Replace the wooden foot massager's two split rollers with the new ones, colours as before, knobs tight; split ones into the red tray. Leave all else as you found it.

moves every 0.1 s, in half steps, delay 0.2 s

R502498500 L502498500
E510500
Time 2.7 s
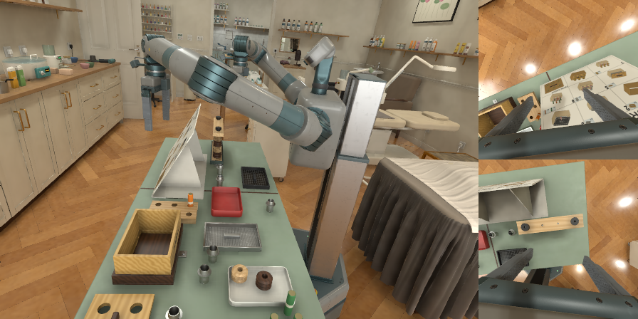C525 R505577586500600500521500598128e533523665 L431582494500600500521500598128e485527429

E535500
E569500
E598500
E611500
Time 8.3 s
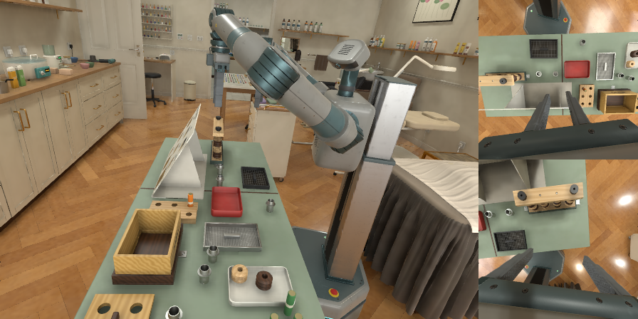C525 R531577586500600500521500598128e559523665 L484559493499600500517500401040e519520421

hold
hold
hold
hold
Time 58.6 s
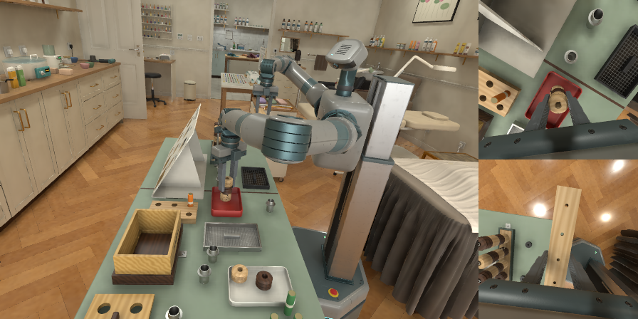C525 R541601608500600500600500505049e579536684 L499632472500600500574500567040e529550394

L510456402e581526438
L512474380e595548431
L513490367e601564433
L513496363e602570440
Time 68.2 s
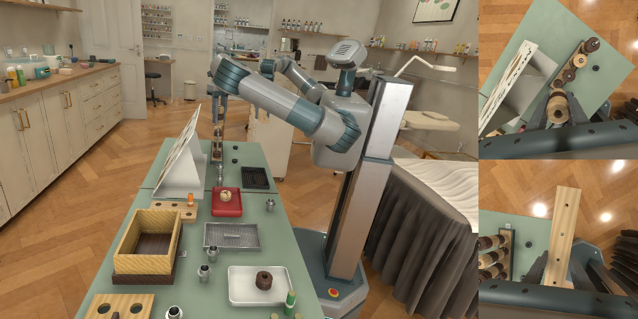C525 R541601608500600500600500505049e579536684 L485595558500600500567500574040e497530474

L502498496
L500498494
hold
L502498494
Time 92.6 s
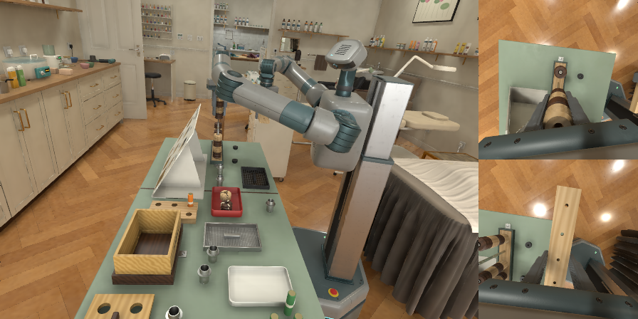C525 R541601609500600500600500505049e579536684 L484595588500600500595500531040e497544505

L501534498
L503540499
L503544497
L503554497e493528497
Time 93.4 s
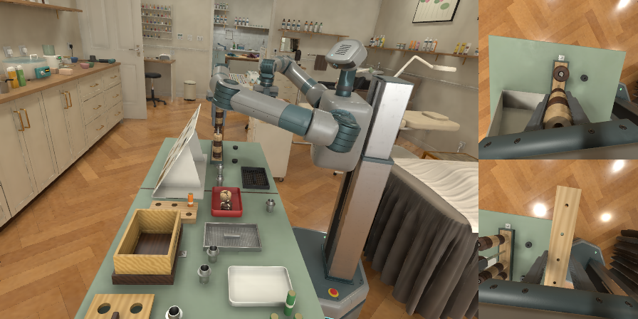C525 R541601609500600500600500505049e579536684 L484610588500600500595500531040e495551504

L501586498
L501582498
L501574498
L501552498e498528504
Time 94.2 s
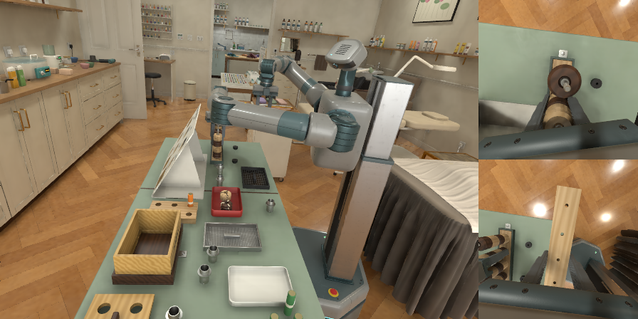C525 R541601609500600500600500505049e579536684 L483635588500600500595500531040e493566503

hold
hold
L501498498500500500516
hold
hold
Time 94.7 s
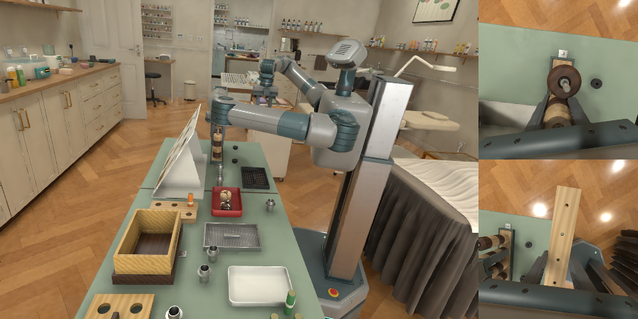C525 R541601609500600500600500505049e579536684 L484635588500600500595500531049e493566503

hold
L502486496
L502464496
L502434496
L503412499
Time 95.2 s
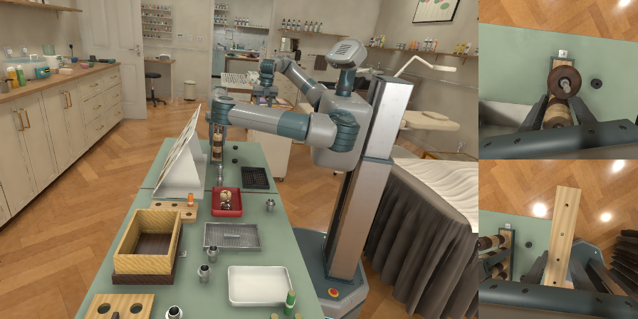C525 R541601609500600500600500505049e579536684 L483635588500600500595500531056e493566503

L503398499
L503392499
L503390497e513436505
L503390497e516434509
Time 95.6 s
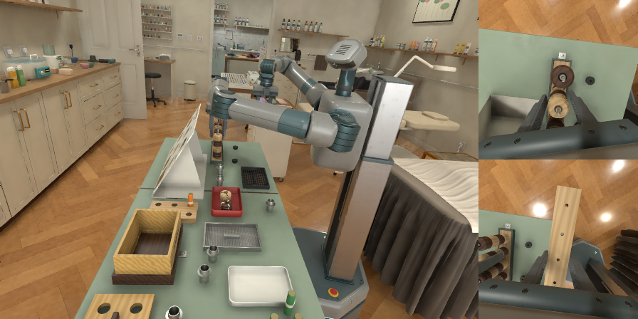C525 R541601609500600500600500505049e579536684 L483619588500600500595500531056e494557504

L509400482
L522420457
L536450428
L546478404
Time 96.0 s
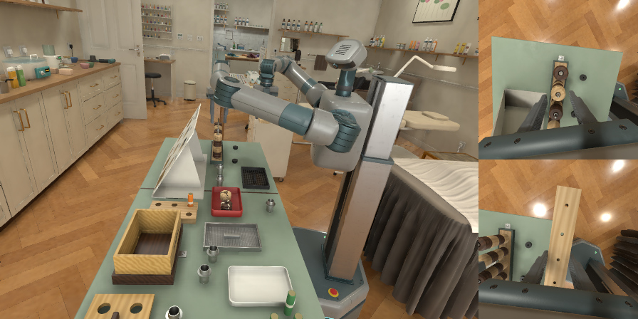C525 R542601609500600500600500505049e579536684 L484603588500600500595500531056e495548504

R487496488 L552498394
R465496475 L556506389e486504397
R438494457 L558510390e491504395
R417494444 L556510389
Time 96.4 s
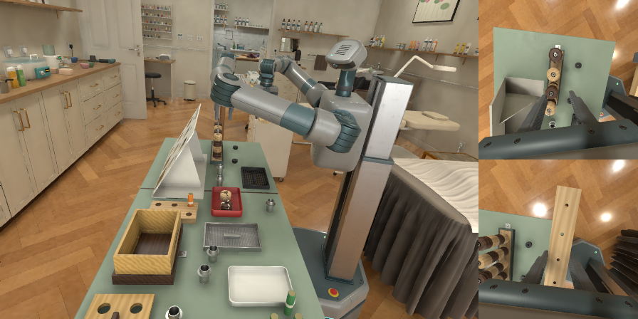C525 R540601608500600500600500505049e577535683 L492597571499600500595501531056e493545485

R404492435e409480433 L557510387
R398492432e410482429 L557510387
R396492432e414486426 L559510388
R395492434e417492423 L558510390
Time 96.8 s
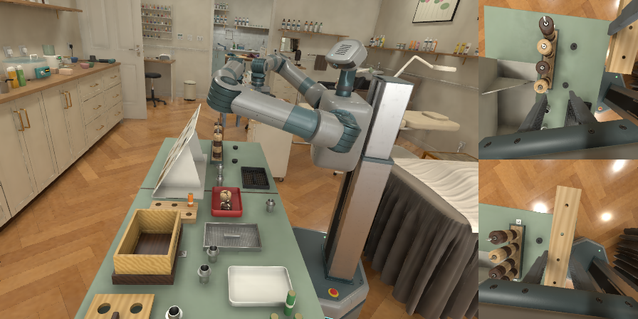C525 R528600600501600500600499505049e566533675 L500599554499600501595501531056e492545470

R395492434e420496420 L552508398
R396492432e424498417 L545506417
R398492432e426502416 L532504442
R397492434e430504413
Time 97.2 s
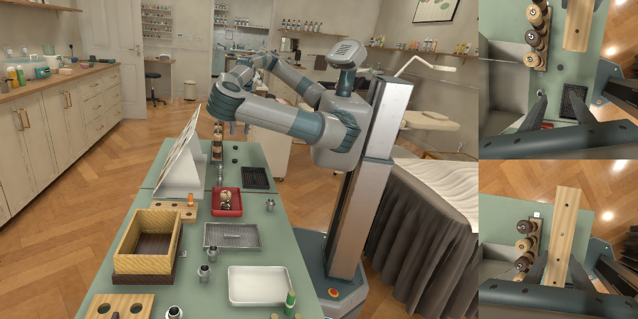C525 R509599588501600500600499505049e551530662 L510600535499600501595501531056e494546453

R407498443e439508421
R426512455
R452518470 L503500499
R478518485
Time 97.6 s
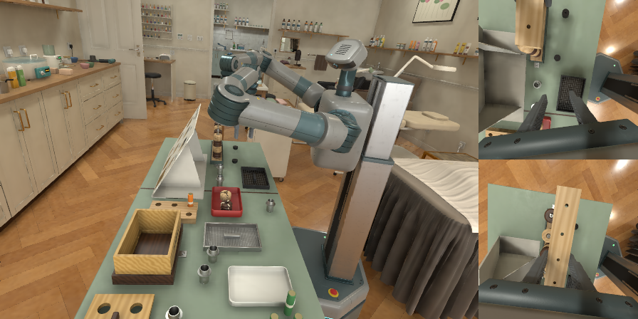C525 R491599576502600500600498505049e538531647 L513601528499600500595501531056e496546446

R495512496
hold
hold
hold
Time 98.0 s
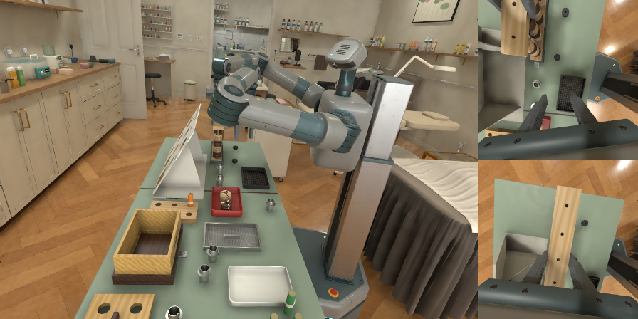C525 R484602572501600500600499505049e534533642 L514601528500600500595500531056e496546446

L502498501
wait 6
R504498502
hold
hold
R502496501
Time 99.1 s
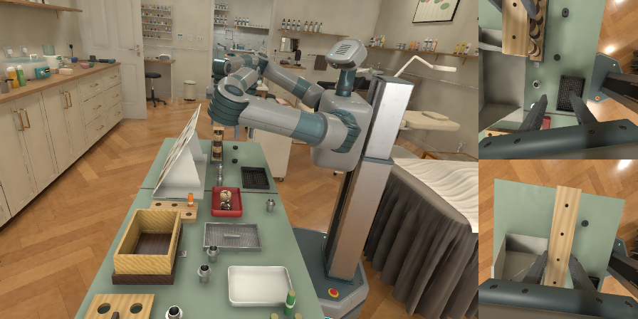C525 R485602573500600500600500505049e534533642 L514601528500600500595500531056e496546446

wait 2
R502500501
R500502500
R502506501
R502506501
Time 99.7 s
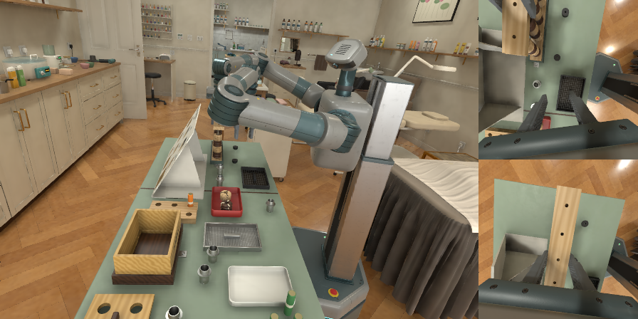C525 R484602573500600500600500505049e534533642 L514601528500600500595500531056e496546446

R502508501
R502508501
R503510499
R503508499
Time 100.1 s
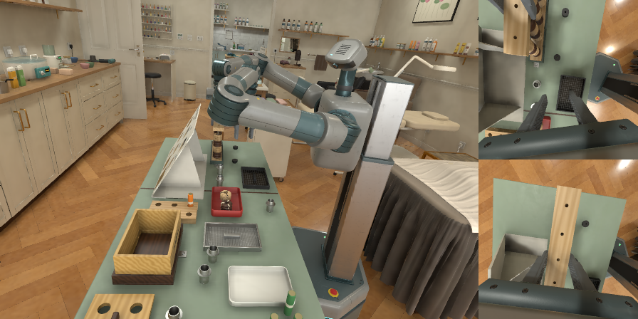C525 R484604573500600500600500505049e534534642 L514601528500600500595500531056e496546446

hold
hold
hold
hold
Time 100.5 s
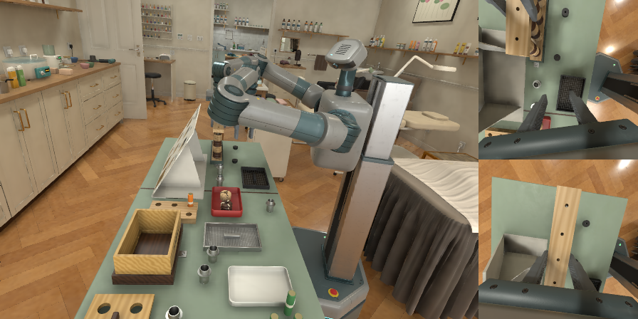C525 R484606573500600500600500505049e534535642 L514601528500600500595500531056e496546446

R503500499
R503502499
R503504499
R502506501
R502508501
R502510501
R502510501
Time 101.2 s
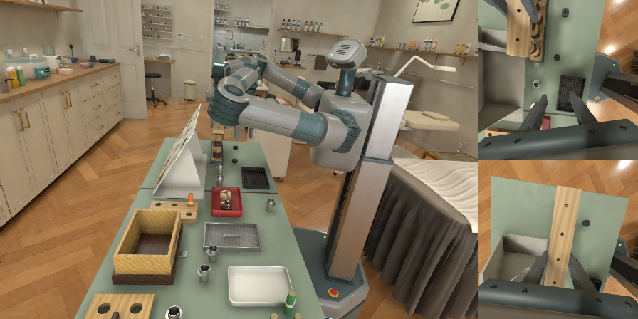C525 R484607573500600500600500505049e533536642 L514601528500600500595500531056e496546446

R502510501
R502508501
R503508499
hold
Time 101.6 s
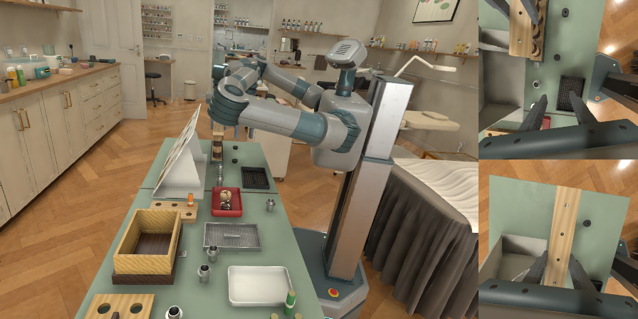C525 R484609573500600500600500505049e533537642 L514601528500600500595500531056e496546446

R503502499
hold
hold
R502500501500500500520
hold
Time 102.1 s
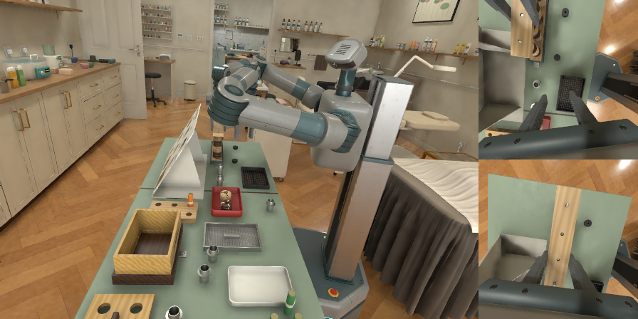C525 R484610573500600500600500505049e533537642 L514601528500600500595500531056e496546446

hold
hold
R503478499 L502510512500486500489
R503442499 L502530533500462500500
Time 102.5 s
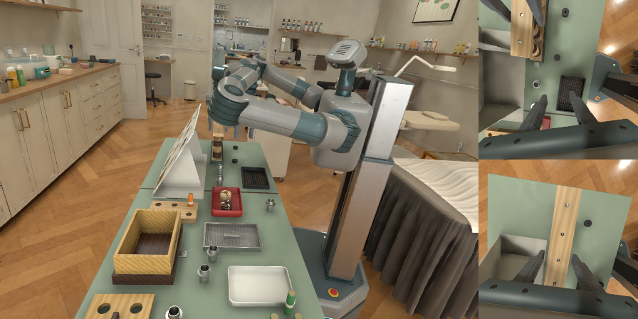C525 R484610573500600500600500505069e533538643 L514601528500600500595500531056e496546446

R515422515500490500500 L503552555500438500500
R540430544500472500500e538470539 L504568571500420500500
R566458572500454500475 L502576579502410501500
R581484592500442500500 L503578583502406501500
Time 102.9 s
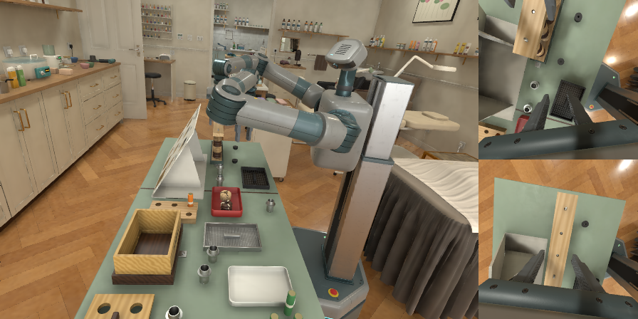C525 R487600575500600500599500511069e536533645 L513609535500600500581500559045e493548454

R586508596500434500500 L496578578502406501500
R587528594501428498500 L486578572502406501500
R572556577501426498500e555554583 L474576559502410501500
R551590551501426498500e530566558 L467572545502418501500
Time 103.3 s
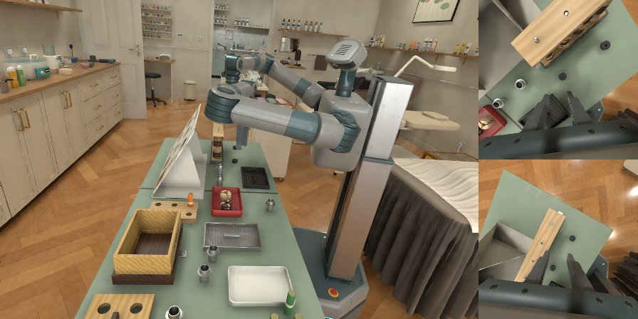C525 R499599589499600500591501543044e545534658 L513621548500600500542500591045e491552465

R529616529501428498500e507578535 L472554527502438501500
R518630514501430498500e496582524 L482530512502464501500
R513624510501436498500
R510606506500446500500 L501500498
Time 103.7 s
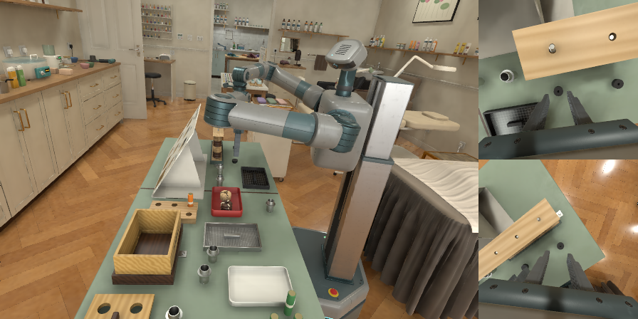C525 R507618599500600500559500581044e552548671 L508634556500600500496500600045e489559473

R507576503500462500500
R504540502
R503512499502492501500
hold
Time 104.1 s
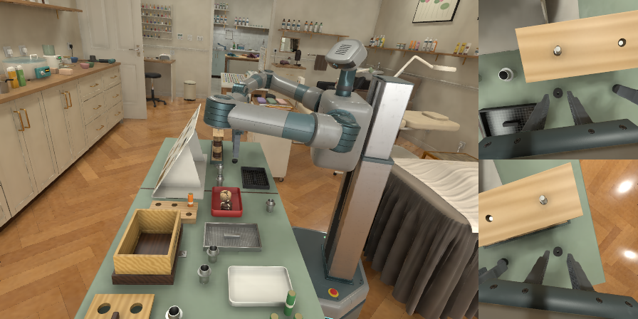C525 R509633600501600499536500593044e552557673 L508634556500600500494500600045e489559473

hold
hold
hold
hold
hold
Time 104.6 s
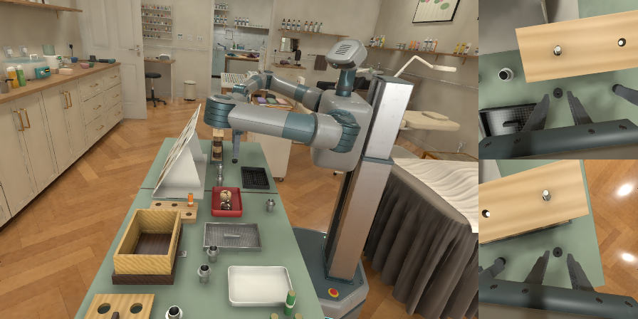C525 R509634600501600500534500594044e551558672 L508634556500600500494500600045e489559473

hold
R502498496
hold
hold
R501498498
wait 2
R503520499 L503518499
R503540497 L501540498
R503554497 L501554498
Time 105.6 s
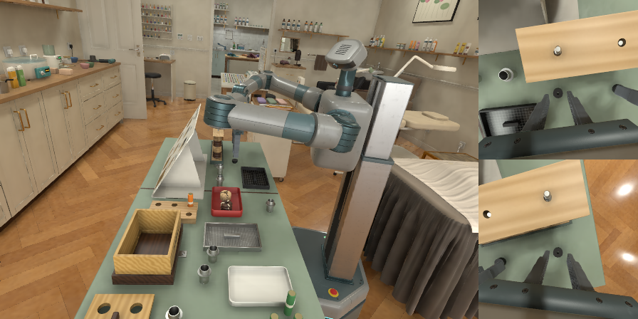C525 R509634600501600500534500594044e551558672 L508634556500600500494500600045e489559473

R501550498 L501550498e497528501
R501532498 L503532499
R503514499499500502478 L503514499500500500477
hold
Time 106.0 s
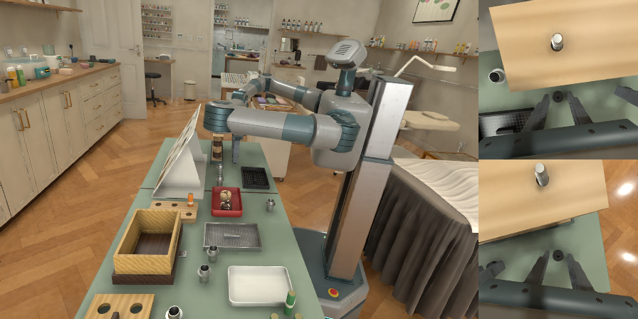C525 R509642600501600500534499594044e550563672 L507642556500600500494500600045e489564474

hold
hold
R501496498 L501498498
R501486498500500500492 L501488498500500500493
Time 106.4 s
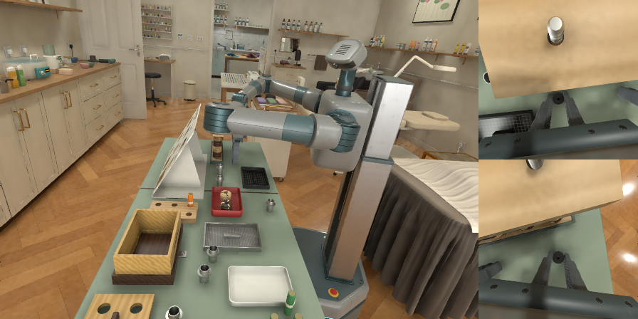C525 R509644600500600500534500594028e551564673 L508644556500600500494500600028e489565474

R501470498500498500500 L501470498500498500500
R496440498500490500500e502462496 L501436498499484502504
R489410500500480500500 L501406498500466500500
R480390501500466500500 L496386498500444500500
R476384501501452498500 L490380498500426500500
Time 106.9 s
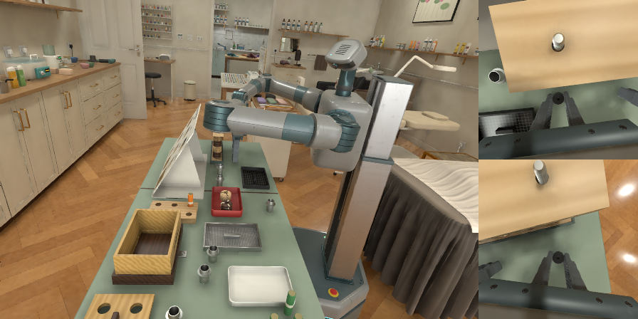C525 R509640600500600500533500595028e551561673 L507639556500600500492500600028e489562474

R471382501501444498500 L485378500500414500500
R471382501500442500500 L483378500500410500500e520414493
R470382501500442500500 L480382501500410500500e524414495
R465386501502442501500 L473390502500410500500
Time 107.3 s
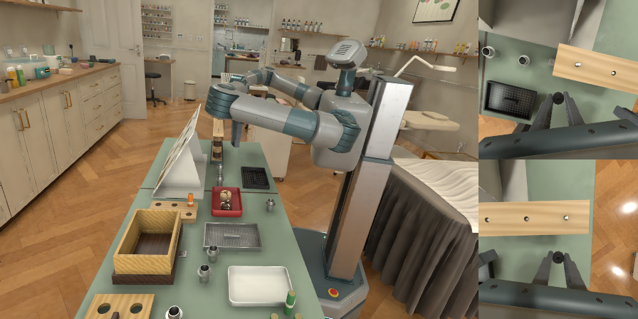C525 R504620600501600500508500600028e551552671 L506619556500600500453500588028e491549472

R442416504502442501500e477468467 L445422503500410500500
R417450507500444500500e465486460 L415456506500412500500
R410482509500452500500 L405484505500422500500
R423494508502462501500 L418494505501438503500
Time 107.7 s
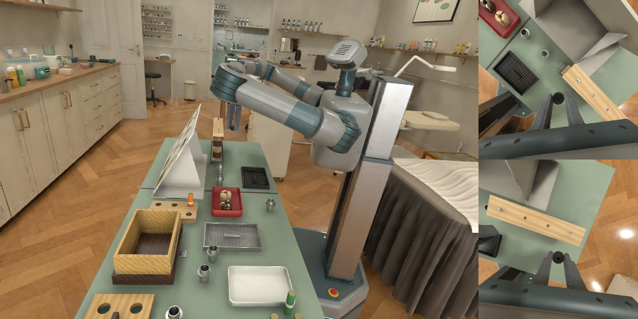C525 R498600601501600500472500596028e549544667 L500600557500600500413500550028e495535472

R455498503501476503500 L450496501501462503500e501494507
L480496501
hold
hold
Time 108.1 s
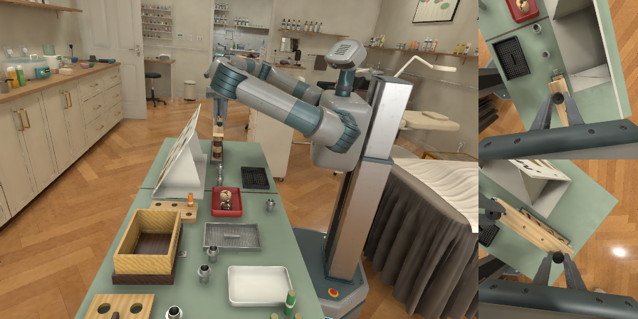C525 R483598602502600500449501586028e543544661 L486598558501600500401501511028e496533473

R500500500
hold
hold
hold
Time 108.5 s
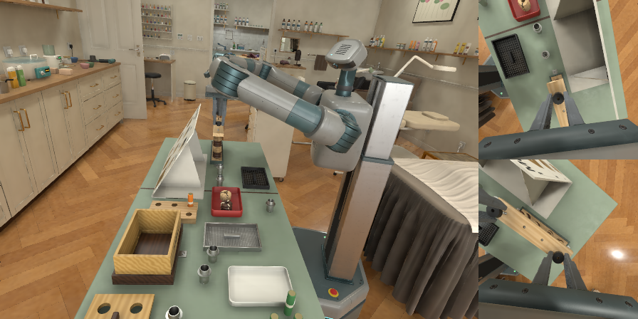C525 R483598602501600500448501585028e543544661 L485598558500600500400500510028e496532473

R503510497 L503512497e499502502
R502520496 L503524497e499502502
R501528498 L502530496e499504502
R501524498 L501524498e499504502
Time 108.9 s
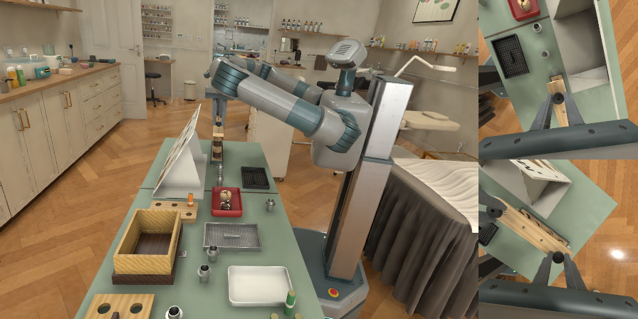C525 R483599602501600500448501585028e543544661 L485599558500600500400500510028e496532473

R503516499 L501514498
hold
hold
R502500496500548500500 L503502499500548500500
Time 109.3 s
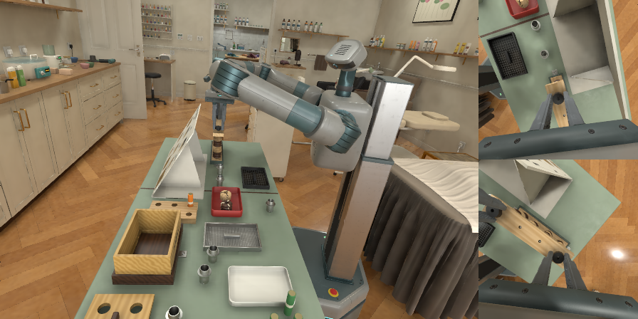C525 R483603603501600500448500585028e543547661 L485603558500600500400500510028e496532473

R502500496500596500500 L503502499500594500500
R502500496500630500500e502482496 L503502499500630500500e487536501
R502500496500638500500 L503502499500638500500
R502500496500640500500 L503502499500640500500
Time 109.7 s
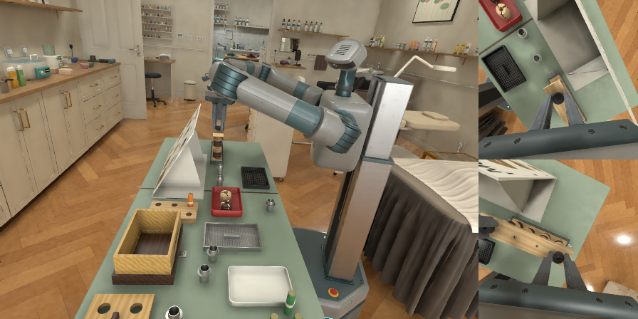C525 R483603602501600500490500599028e544545661 L485603558500600500414500551028e495535473

R502500496500640500500 L503502499500640500500
R502500496500642500500e501478492 L503502499500642500500e491532501
R502500496500642500500 L503502499500642500500
R502500496500642500500 L503502499500642500500
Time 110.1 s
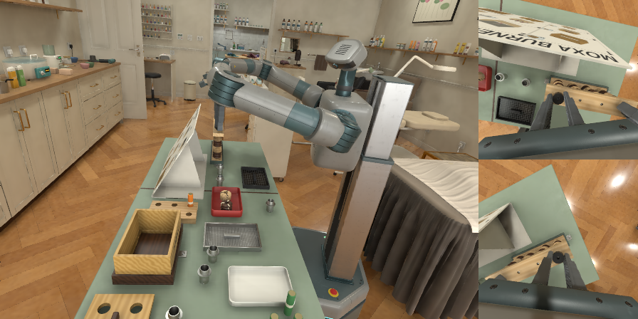C525 R483603602500600500568500573028e545541661 L485603558500600500482500598028e493541473

R501500498500640500500e500476489 L503502499500640500500
R501500498501640498500 L503502499500640500500
R503500497501640498500 L503502499500640500500e493526506
R503500497501640498500 L503502499500642500500
